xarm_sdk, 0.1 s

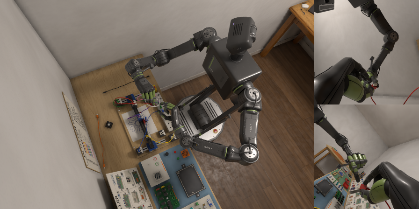R 536 33 357, 9 74 -67, -23 67 71, 5, tips 15 32 125, 16 59 126, 6 45 65, -10 42 58, -21 41 52. L 503 77 351, 58 -79 -20, 68 61 -40, 14, tips 15 -26 124, 15 -67 125, 6 -44 74, -10 -40 66, -21 -39 59. Base. Camera 728 442 1424, -18 -34 -92, -91 41 3
right.set_servo_cartesian([535.7, 32.7, 357.4, 133.4, 13.0, -174.8])
right.set_gripper_position(47)
right.move_thumb(15.3, 31.7, 124.8)
right.move_index(15.6, 59.2, 125.8)
right.move_middle(6.2, 44.8, 64.8)
right.move_ring(-9.9, 42.1, 58.2)
right.move_little(-21.2, 41.2, 52.4)
left.set_servo_cartesian([503.2, 77.4, 351.3, -116.4, 63.3, -167.3])
left.set_gripper_position(127)
left.move_thumb(15.0, -26.2, 124.3)
left.move_index(15.2, -67.4, 125.2)
left.move_middle(6.4, -43.7, 74.1)
left.move_ring(-9.8, -40.1, 66.2)
left.move_little(-21.0, -39.3, 59.3)
base.move(0.0, 0.0, 0.0)

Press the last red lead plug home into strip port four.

right.set_servo_cartesian([535.7, 32.7, 357.5, 133.4, 13.1, -174.8])
right.set_gripper_position(0)
right.move_thumb(15.6, 38.9, 123.1)
right.move_index(16.7, 52.1, 123.7)
right.move_middle(6.2, 44.9, 65.0)
right.move_ring(-10.0, 42.1, 58.4)
right.move_little(-20.8, 41.3, 52.4)
left.set_servo_cartesian([508.8, 72.0, 349.9, -117.0, 63.6, -167.1])
left.set_gripper_position(54)
left.move_thumb(15.5, -31.2, 123.8)
left.move_index(15.7, -63.9, 124.7)
left.move_middle(6.3, -43.6, 73.4)
left.move_ring(-9.8, -40.1, 65.6)
left.move_little(-20.9, -39.3, 58.8)
